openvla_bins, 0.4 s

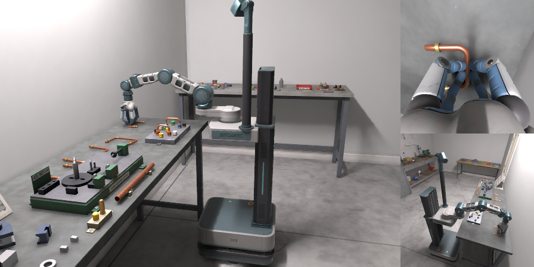R -479 -72 2279, 2 95 30, -49 -25 84, 14, tips 0 -16 156, 17 0 156, 0 17 157, -16 0 157. Base. Camera 606, -2 -96 -29

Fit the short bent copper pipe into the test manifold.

128 121 126 128 128 128 0 128 137 121 115 128 117 128 115 116 140 128 115 128 128 128
